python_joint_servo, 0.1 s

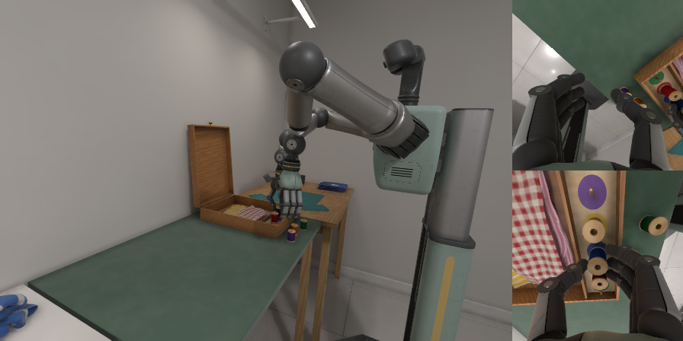R joints 103 5 -115 94 -65 12 -3, 495 14 92, 0 0 -100, -100 -2 0, 27, tips 0 -23 146, 23 20 146, 0 22 147, -23 20 147. L joints 127 48 -128 138 -68 7 -54, 382 240 162, 4 3 -100, 67 -74 0, 40, tips 0 29 145, 23 -27 146, 0 -28 146, -23 -28 147. Torso joints 730. Base. Camera 101 1031 437, 45 -88 -16, -88 -46 5
right.servo_j([1.805, 0.093, -2.016, 1.637, -1.132, 0.202, -0.053])
right.gripper.move(0.027)
right.move_thumb(0.000, -0.023, 0.146)
right.move_index(0.023, 0.020, 0.146)
right.move_middle(0.000, 0.022, 0.147)
right.move_ring(-0.023, 0.020, 0.147)
left.servo_j([2.212, 0.841, -2.240, 2.412, -1.185, 0.115, -0.943])
left.gripper.move(0.040)
left.move_thumb(0.000, 0.029, 0.145)
left.move_index(0.023, -0.027, 0.146)
left.move_middle(0.000, -0.028, 0.146)
left.move_ring(-0.023, -0.028, 0.147)
torso.move(0.730)
base.move(0.000, 0.000, 0.000)

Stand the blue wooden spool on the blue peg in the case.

right.servo_j([1.797, 0.091, -2.020, 1.634, -1.127, 0.194, -0.055])
right.gripper.move(0.012)
right.move_thumb(0.000, -0.021, 0.145)
right.move_middle(0.000, 0.019, 0.146)
left.move_thumb(0.000, 0.030, 0.145)
left.move_middle(0.000, -0.027, 0.146)
left.move_ring(-0.023, -0.027, 0.146)
